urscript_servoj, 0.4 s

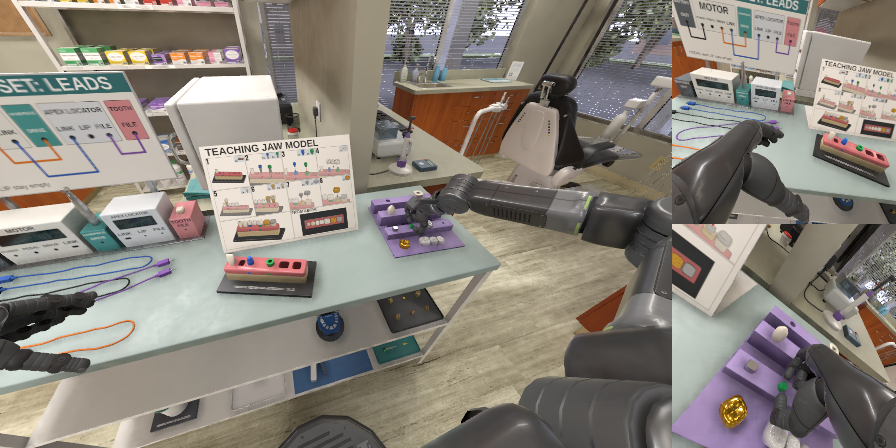R joints 110 76 -124 98 66 -43 44, 498 -452 31, 0 0 -100, 99 -15 0, 12, tips 18 28 106, 17 66 108, 6 44 74, -10 40 66, -21 39 60. L joints 85 104 -82 140 80 -34 74, 355 266 173, 18 -68 -71, -97 -26 0, 96, tips 15 12 123, 21 -106 124, 4 -106 125, -13 -107 122, -28 -104 102. Torso joints 294. Base. Head -21 39. Camera 89 -30 512, 70 -27 -66, -35 -94 1
servoj([1.9219, 1.3253, -2.1571, 1.7187, 1.1580, -0.7534, 0.7614]) # right
rq_move(223) # right
set_thumb([0.018, 0.028, 0.106]) # right
set_index([0.017, 0.066, 0.108]) # right
set_middle([0.006, 0.044, 0.074]) # right
set_ring([-0.010, 0.040, 0.066]) # right
set_little([-0.021, 0.039, 0.060]) # right
servoj([1.4894, 1.8180, -1.4383, 2.4517, 1.3900, -0.6013, 1.2859]) # left
rq_move(0) # left
set_thumb([0.015, 0.012, 0.123]) # left
set_index([0.021, -0.106, 0.124]) # left
set_middle([0.004, -0.106, 0.125]) # left
set_ring([-0.013, -0.107, 0.122]) # left
set_little([-0.028, -0.104, 0.102]) # left
set_torso([0.294])
set_base([0.000, 0.000, 0.0000])
set_head([-0.3591, 0.6882])

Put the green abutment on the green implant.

servoj([1.9049, 1.3209, -2.1593, 1.7148, 1.1439, -0.7364, 0.7752]) # right
rq_move(222) # right
set_thumb([0.017, 0.028, 0.106]) # right
set_index([0.018, 0.066, 0.108]) # right
set_middle([0.006, 0.043, 0.074]) # right
